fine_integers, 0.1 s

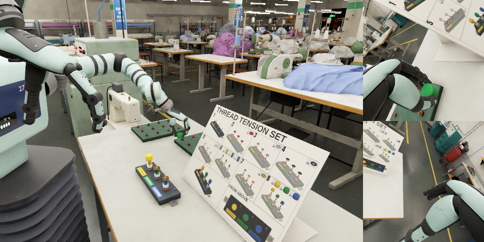R 467 -309 1225, 0 0 -100, 100 0 0, 81, tips 13 -10 103, 18 89 104, 3 90 105. L 516 325 919, 3 1 -100, -100 -8 -3, 19, tips 13 -22 105, 20 -54 106, 5 -54 106. Base. Camera 664 -575 1336, -14 92 -37, 99 15 -1
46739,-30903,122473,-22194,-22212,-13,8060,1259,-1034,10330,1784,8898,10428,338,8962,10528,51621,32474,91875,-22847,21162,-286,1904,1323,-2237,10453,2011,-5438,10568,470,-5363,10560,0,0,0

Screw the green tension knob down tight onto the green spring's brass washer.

46757,-30898,122471,-22193,-22213,-30,8060,1258,-1031,10331,1785,8896,10429,337,8961,10529,49673,27229,91827,-21779,22398,-339,404,1415,-3576,10075,1911,-4750,10389,459,-4799,10368,-4,12,2
